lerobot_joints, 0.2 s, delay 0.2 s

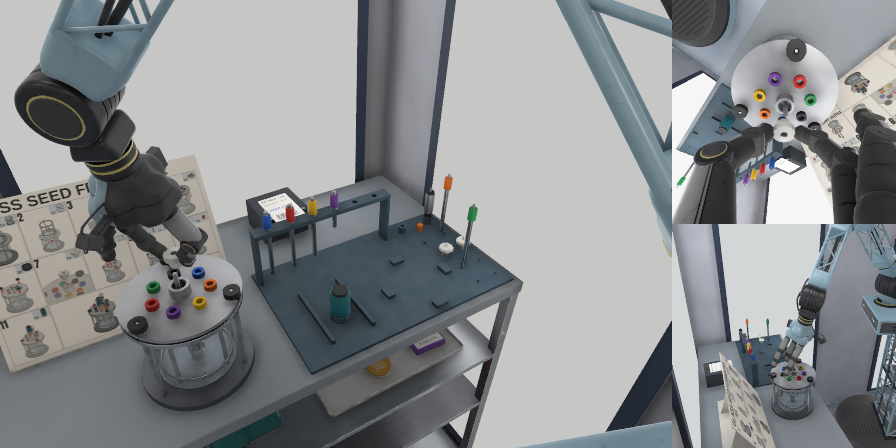R joints -31 35 22 103 -39 47 16, 577 449 259, 24 -12 -96, 49 87 1, 25, tips 0 -25 176, 30 99 175, 0 23 178, -30 95 176. Torso joints 646. Camera 2 285 690, 81 -12 -58, -16 -99 -1
{"j1.pos": -30.5, "j2.pos": 35.2, "j3.pos": 21.8, "j4.pos": 103.0, "j5.pos": -39.2, "j6.pos": 46.7, "j7.pos": 15.9, "grip.pos": 16, "thumb_x.pos": 0.0, "thumb_y.pos": -25.1, "thumb_z.pos": 175.6, "index_x.pos": 30.3, "index_y.pos": 99.2, "index_z.pos": 175.0, "middle_x.pos": 0.0, "middle_y.pos": 22.9, "middle_z.pos": 178.0, "ring_x.pos": -30.3, "ring_y.pos": 95.1, "ring_z.pos": 176.1, "t1.pos": 646.3}

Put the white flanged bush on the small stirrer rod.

{"j1.pos": -30.3, "j2.pos": 35.3, "j3.pos": 22.0, "j4.pos": 103.5, "j5.pos": -39.0, "j6.pos": 45.3, "j7.pos": 16.1, "grip.pos": 7, "thumb_x.pos": 0.0, "thumb_y.pos": -15.5, "thumb_z.pos": 172.6, "index_x.pos": 30.3, "index_y.pos": 99.1, "index_z.pos": 175.1, "middle_x.pos": 0.0, "middle_y.pos": 8.4, "middle_z.pos": 173.0, "ring_x.pos": -30.3, "ring_y.pos": 95.1, "ring_z.pos": 176.0, "t1.pos": 646.3}
